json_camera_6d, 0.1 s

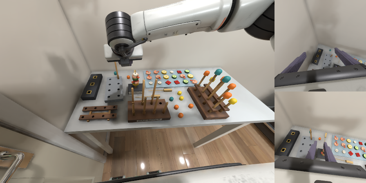R -57 -144 469, -7 -3 100, 99 -9 7, 29. L -216 -340 281, -30 19 93, 85 -38 36, 128. Camera 460, 0 -68 -74
{"right": {"position": [-0.057, -0.144, 0.469], "rotation": [-0.092, -0.995, -0.040, 0.993, -0.095, 0.066], "gripper": 0.029}, "left": {"position": [-0.216, -0.340, 0.281], "rotation": [-0.428, -0.902, 0.049, 0.851, -0.385, 0.357], "gripper": 0.128}}

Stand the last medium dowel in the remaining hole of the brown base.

{"right": {"position": [-0.086, -0.166, 0.501], "rotation": [-0.173, -0.985, -0.024, 0.974, -0.174, 0.145], "gripper": 0.029}, "left": {"position": [-0.216, -0.340, 0.281], "rotation": [-0.429, -0.902, 0.050, 0.851, -0.385, 0.357], "gripper": 0.128}}
